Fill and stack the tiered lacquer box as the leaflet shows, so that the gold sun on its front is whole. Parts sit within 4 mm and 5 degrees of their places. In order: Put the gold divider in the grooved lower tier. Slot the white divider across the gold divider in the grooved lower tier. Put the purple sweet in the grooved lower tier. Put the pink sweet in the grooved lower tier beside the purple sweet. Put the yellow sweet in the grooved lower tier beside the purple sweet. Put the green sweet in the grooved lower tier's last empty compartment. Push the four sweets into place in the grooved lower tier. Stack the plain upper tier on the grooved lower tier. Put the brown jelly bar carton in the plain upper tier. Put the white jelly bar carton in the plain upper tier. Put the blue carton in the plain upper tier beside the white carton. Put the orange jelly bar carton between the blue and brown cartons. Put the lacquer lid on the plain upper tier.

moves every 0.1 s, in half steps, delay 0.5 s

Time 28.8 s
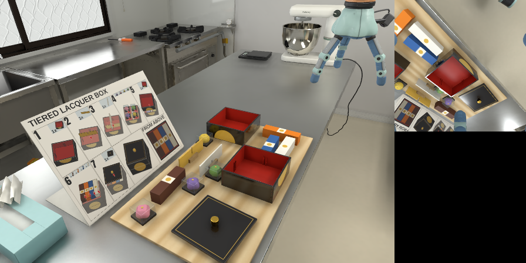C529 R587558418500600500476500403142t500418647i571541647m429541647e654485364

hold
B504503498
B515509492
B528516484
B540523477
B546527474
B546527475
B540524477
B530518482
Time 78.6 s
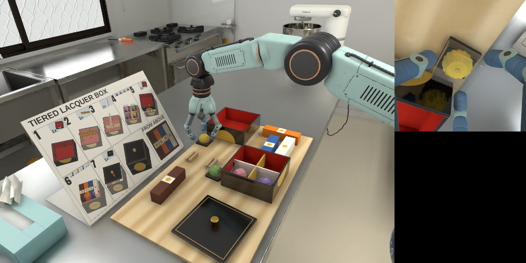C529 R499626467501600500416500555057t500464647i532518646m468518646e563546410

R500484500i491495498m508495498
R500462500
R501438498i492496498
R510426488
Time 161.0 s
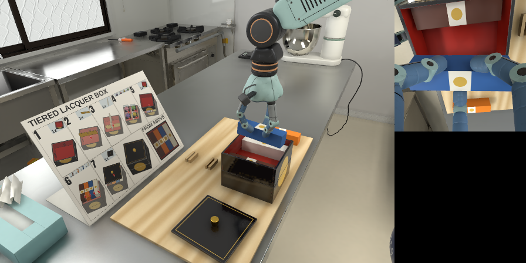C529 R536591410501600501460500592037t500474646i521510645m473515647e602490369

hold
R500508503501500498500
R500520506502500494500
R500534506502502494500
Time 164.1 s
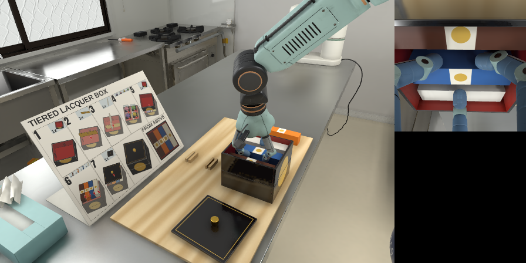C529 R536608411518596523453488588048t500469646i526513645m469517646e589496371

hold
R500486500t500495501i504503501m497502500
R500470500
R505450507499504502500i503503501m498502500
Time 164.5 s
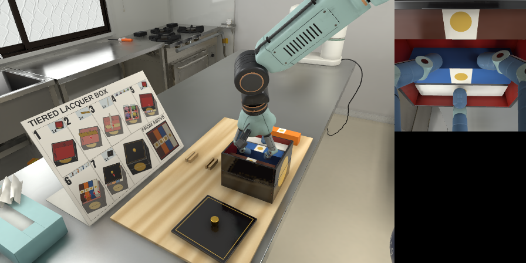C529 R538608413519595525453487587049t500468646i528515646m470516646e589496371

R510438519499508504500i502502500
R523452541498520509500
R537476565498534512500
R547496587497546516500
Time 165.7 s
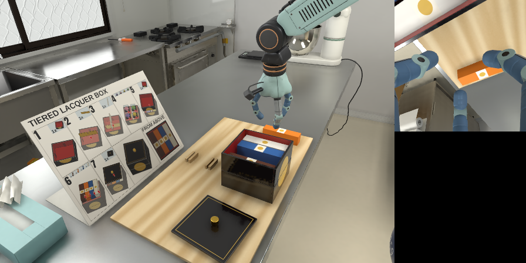C529 R554598441509599512505488599058t500464647i532518646m468519647e599493376

R520570535497518503500
R507558514500508500500
R502536501
R500518497
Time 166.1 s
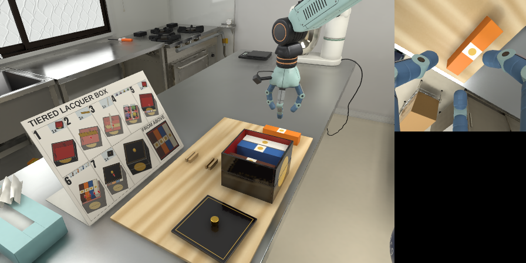C529 R566603462503600502545497589058t500464647i532518646m468519647e598498390

hold
hold
hold
R500506500
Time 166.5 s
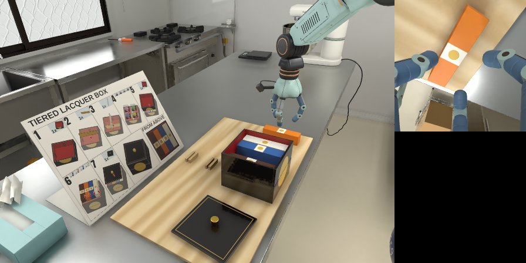C529 R570616469501600499556500583058t500464647i532518646m468519647e597505402

R501516498
R501528498
R500536497
R500532497
R501522498502500501500
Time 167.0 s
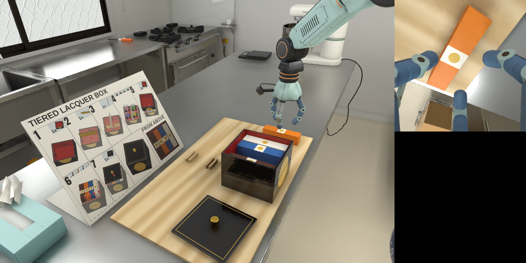C529 R570617469501600500556500583058t500464647i532518646m468519647e596505402

hold
R500502500
hold
hold
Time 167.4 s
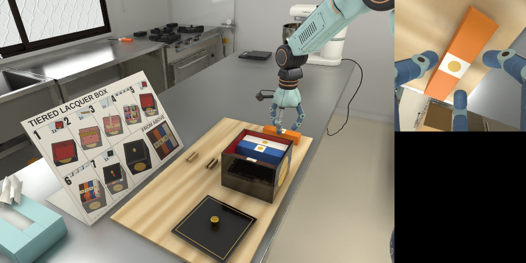C529 R570624468501600500556500583058t500464647i532518646m468519647e595507404

Rt500511500i490495500m510494500
Rt500503499i496498499m504498499
Rt500504500i497498500m503498500
Ri496498500m504497500
Rt500499500i497498500m503498500
Rt500499500i496498500m501499500
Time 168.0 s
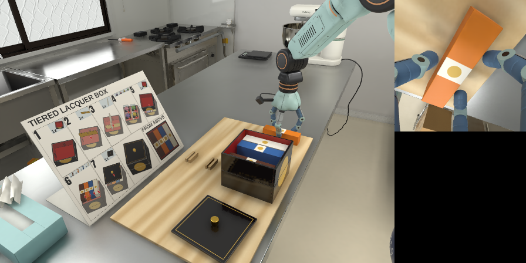C529 R570626468500600500556500583058t500464647i532518646m468519647e595508405

Rt500503499i499499499m502499499
Rt500507498i495496498m506496498
Rt500510497i492495496m510494496
Ri492495497
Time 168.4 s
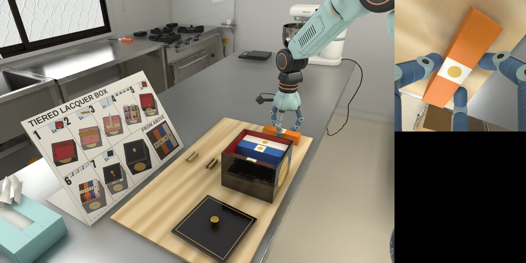C529 R570626468500600500556500583046t500469647i527516646m474516647e595508405

R500494500m506495498
R500482500m505495498
R500462500
R500438500
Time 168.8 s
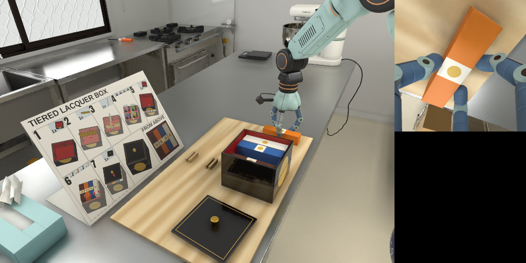C529 R570626468500600500556500583041t500470646i523514646m477514646e595508405

R500416500
R500402500
R495404491
R484416476
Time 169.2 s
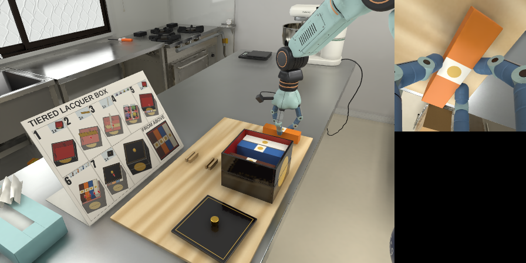C529 R570623468500600500556500583036t500470646i520514645m480514645e595507405

R470436452498498499500
R460460430
R450480416
R448490412499498502500
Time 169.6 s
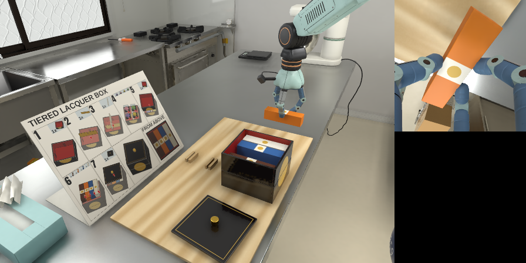C529 R570604468500600501556499583036t500470646i520514645m481514645e599501398

R448494409
R450494411
R450494411
R448494409
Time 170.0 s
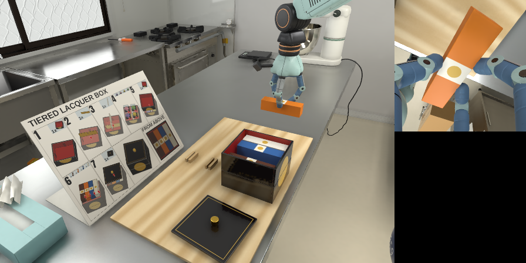C529 R563592456501600500555499583036t500470646i520514645m481514645e601496387

R447494411499498502500
R448494412
R456496422
R465502436497498500500
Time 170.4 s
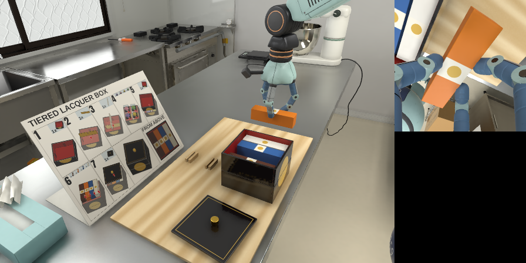C529 R552591436500600501554499584036t500470646i519514645m481514645e602492377

R475510458
R488518480
R495516493
hold
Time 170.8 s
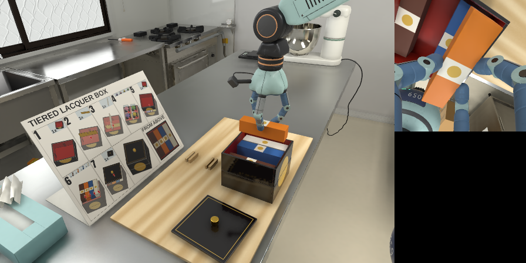C529 R540590417500600501554499584036t500470646i519514645m481514645e603490370

R500500500
hold
hold
R502508501
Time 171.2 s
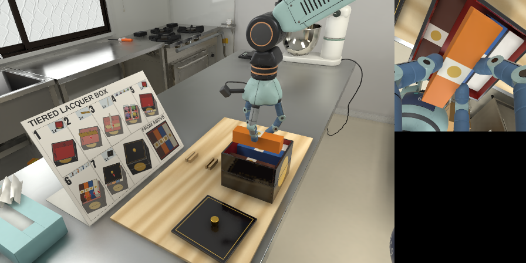C529 R536593409500600500553500585036t500470646i519514645m481514645e602490369

R502518501
R499524502500502500500
R499526502502502501500
R500528500
R501528498
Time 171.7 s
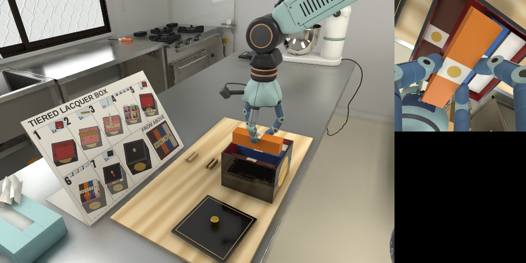C529 R536593409500600500553500585036t500470646i519514645m481514645e601490369

R500526500
R500522500
R500520500
R500518500
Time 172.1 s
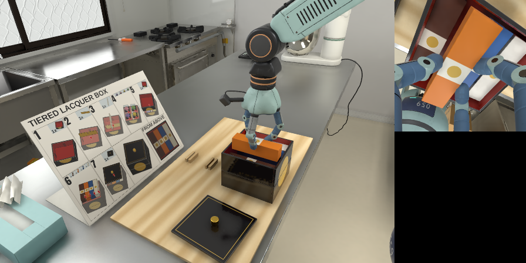C529 R536599409500600500554500584036t500470646i519514645m481514645e599491370

hold
hold
R500504500t500506499i497496499m503496499
Rt500502500i499499500m501499500
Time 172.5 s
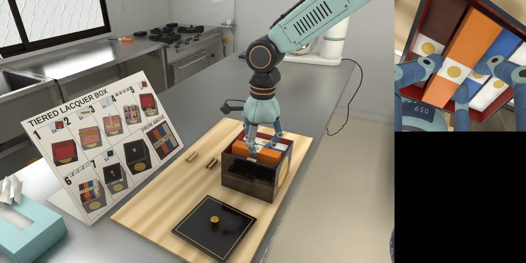C529 R536605409500600500554500584036t500470646i519514645m481514645e597492372

Rt500499500i501500500m499500500
Rt500496500i503501500m497501500
Rm497501500
Ri502501500
Rm497501501
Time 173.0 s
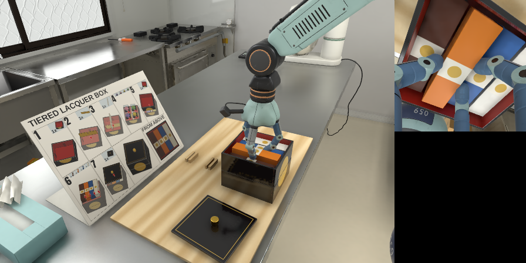C529 R536606409499600500554500584036t500471646i520514645m481514645e596493372

Rt500497501i502501500
Rt500496501m497502501
Rm496502501
Rt500495501
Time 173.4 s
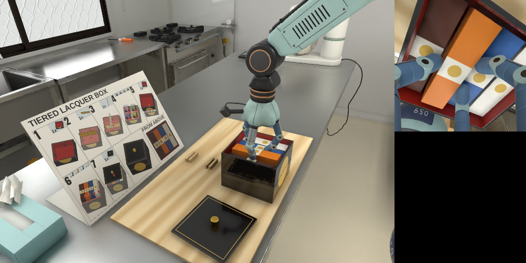C529 R536606409499600500554500584039t500469645i521515645m480515645e596493372

Ri499500500
Rm496502501
R500500500t500501501i502498501m495499502
R500492500t500502501i502498502m497499502
R498480499t500503501
R493464489500498500500t500501500i499499500m501499500
R482458477500494500500t500505499i494496498m507496498
R466470456501486498500t500502500i501500500m500499500
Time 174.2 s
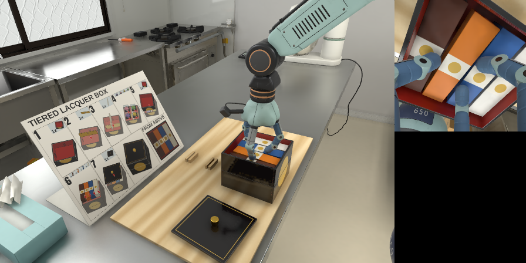C529 R536606409499600500554500584043t500467646i523516645m477516645e596493372

R452486436500480497500i502501501
R439496423498476499500
R434498416499474502500
R434498414499474502500
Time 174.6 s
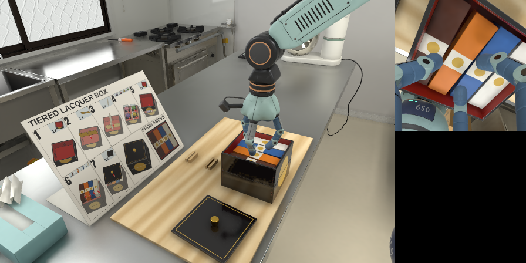C529 R534601408499600500553500585043t500469647i524514646m475515646e598492371

R436498415497474500500m500501500
R439508417497476500500
R444522427499478502500
R458546444500484500500
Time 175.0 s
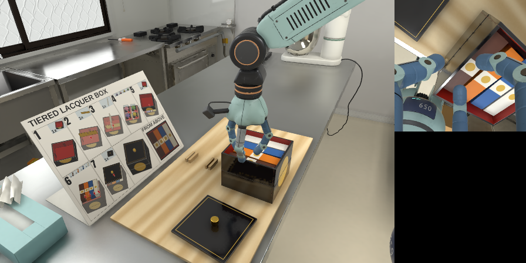C529 R523598393500600501538499592041t500471647i525514647m475514646e595493368

R474568465500490500500
R487578484
R495574496499498502500
R500554500
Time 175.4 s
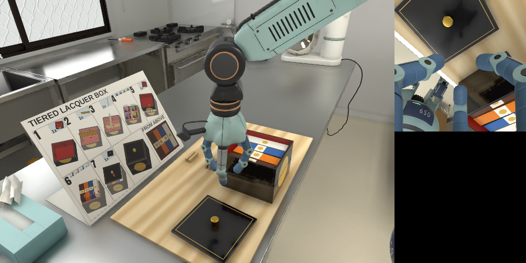C529 R509599375501600500520500598042t500471647i525514647m475515646e587496365

R502532501
R502514501
hold
R500500500
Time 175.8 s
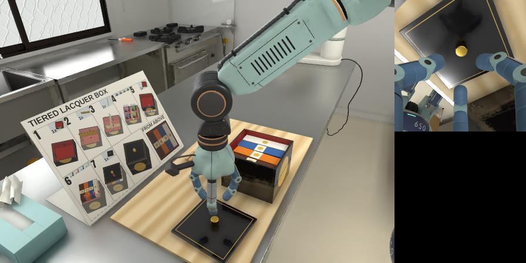C529 R504613369501600500513499599042t500471647i525514647m475515647e577503363

hold
hold
R502506501
R502516501499500502500
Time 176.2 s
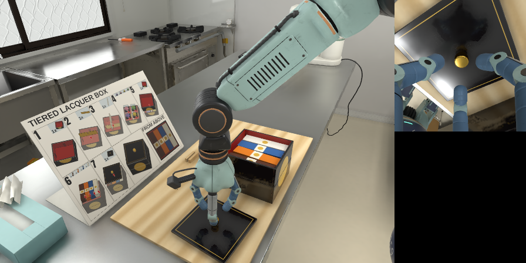C529 R504620369501600500513500599042t500471647i525514647m475515647e573505364

R500526503
R500532503
R500530500
R500520500
R500508500
hold
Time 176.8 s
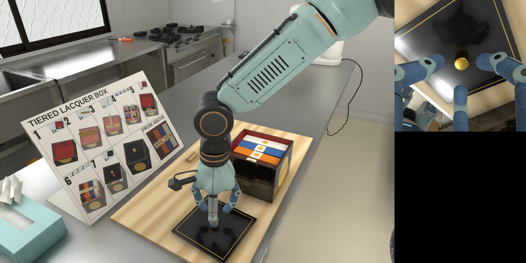C529 R504622369500600499513501599042t500471647i525514647m475515647e572506364

hold
Rt500506500i494497500m505497500
Rt500512500i489494500m510494500
Rt500512500i489494500m510494500
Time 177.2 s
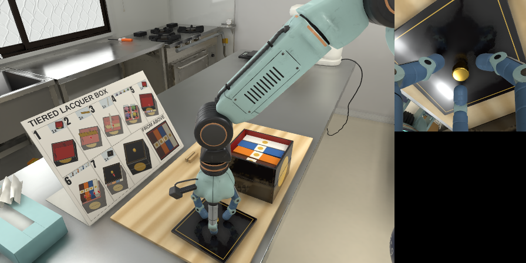C529 R504627369500600499513501599042t500471647i525514647m475515647e570508364

Rt500506500i495497500m505497500
Rt500505498i493496497m506496497
Rt500509496i487492493m512493494
Ri489493494m510494495
R500488500t500509496i489493494m510494495
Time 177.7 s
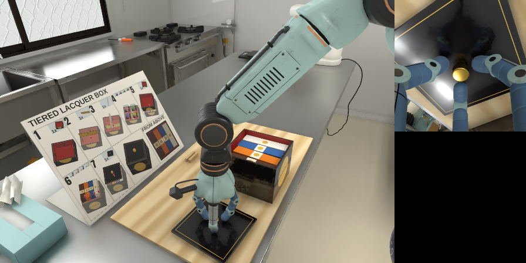C529 R504627369500600499513501599027t500479647i518511647m481511647e570508364

R500470500i488493493m511494494
R500440500
R502416501
R503398503t500510495i488492493m512493494
R508394509t500512494i486491491m514492492
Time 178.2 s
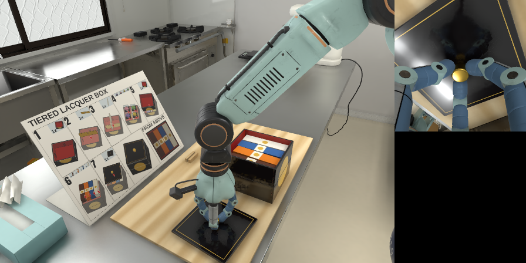C529 R504628369500600499513501599015t500484646i513508646m487508645e570508364

R521408528502500501500t500513493i484490490m515491491
R536430551503498500500t500514493i483490489m516491490
R552458572504496501500
R563480584504494501500i483490490
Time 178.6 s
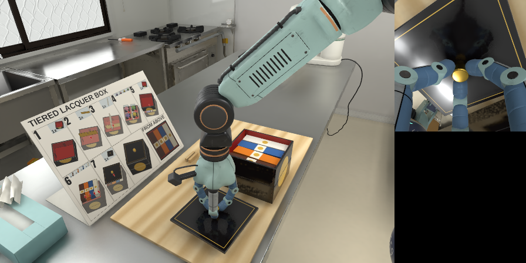C529 R504616369500600499513501599015t500485646i513508646m487508645e575503364

R567490588506494500500
R566492589506494500500
R565492588506494500500
R564492585506496500500
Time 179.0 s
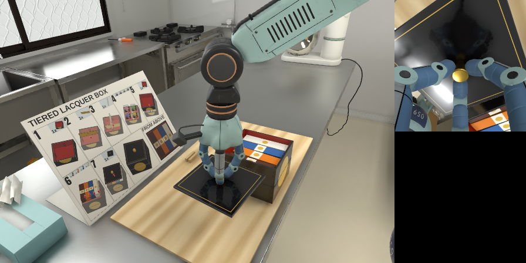C529 R509596375499600500513500599014t500485646i513508646m487507645e587496364

R555496575506496500500
R544502560506496500500
R526512535
R511520515
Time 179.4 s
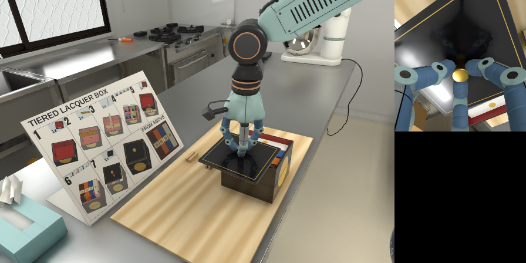C529 R523593394498600504508497600014t500485646i513508646m487508645e598491367

R502514504
hold
R500500500
hold
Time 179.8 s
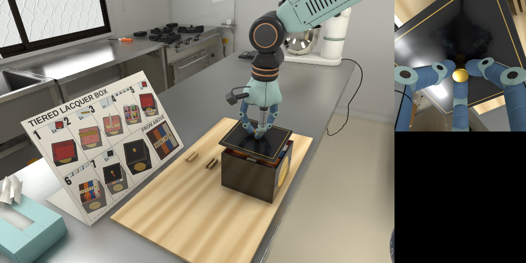C529 R536592410497600507505493600014t500485646i513508646m487508645e604489367

R500500500
R497504497
R495508496503502500500
R497510497
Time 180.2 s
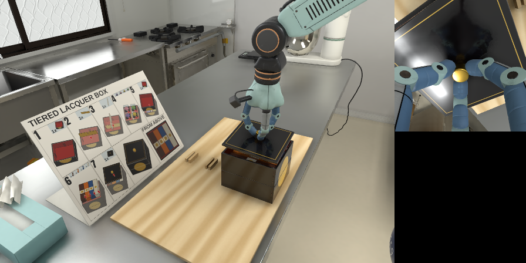C529 R537595412498600507505493600014t500485646i513508646m487508645e603490368

R498508499
R501504496
R504500493
R501500493i484489490m515490490
R501500496497500500500
